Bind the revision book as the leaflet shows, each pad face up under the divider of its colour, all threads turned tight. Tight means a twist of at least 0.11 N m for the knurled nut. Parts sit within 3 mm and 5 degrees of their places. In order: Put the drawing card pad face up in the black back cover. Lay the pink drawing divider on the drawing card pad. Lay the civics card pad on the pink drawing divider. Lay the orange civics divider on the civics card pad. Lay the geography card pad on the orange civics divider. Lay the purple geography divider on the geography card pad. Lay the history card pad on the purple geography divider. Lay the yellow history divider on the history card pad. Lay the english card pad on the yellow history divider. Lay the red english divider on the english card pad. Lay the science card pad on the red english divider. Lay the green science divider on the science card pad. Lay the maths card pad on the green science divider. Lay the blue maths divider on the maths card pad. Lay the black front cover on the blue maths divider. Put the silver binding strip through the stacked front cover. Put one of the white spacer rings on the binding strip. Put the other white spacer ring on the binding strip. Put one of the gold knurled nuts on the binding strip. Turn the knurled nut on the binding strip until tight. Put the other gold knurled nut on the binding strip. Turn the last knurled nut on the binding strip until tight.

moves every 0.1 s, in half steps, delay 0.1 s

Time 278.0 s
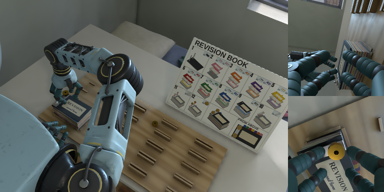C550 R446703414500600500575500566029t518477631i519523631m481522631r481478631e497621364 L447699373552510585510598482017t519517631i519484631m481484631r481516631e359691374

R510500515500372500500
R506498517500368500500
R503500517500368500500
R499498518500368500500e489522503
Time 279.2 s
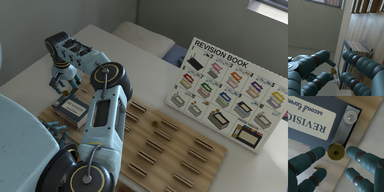C550 R443703422500600499400500506029t518477631i519523631m481522631r481478631e491630365 L447699373552510585510598482017t519517631i519484631m481484631r481516631e359691374

R481498491501368501500e493508502
R484500488501368501500e499498499
R485498483501368501500
R488498483500380500500
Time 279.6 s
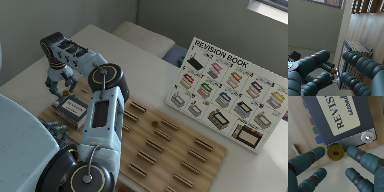C550 R440703421500600500426500433029t518477631i519523631m481522631r481478631e490631365 L447699373552510585510598482017t519517631i519484631m481484631r481516631e360691374

R493498485500402500500
R495498487500432500500
hold
R500500494500486500500
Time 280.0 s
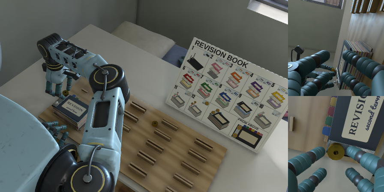C550 R438703419500600500473500404029t518477631i519523631m481522631r481478631e490632365 L447699373552510585510598482017t519517631i519484631m481484631r481516631e359691374

hold
hold
hold
R501498499t500505500i500495500m500495500r500506500
hold
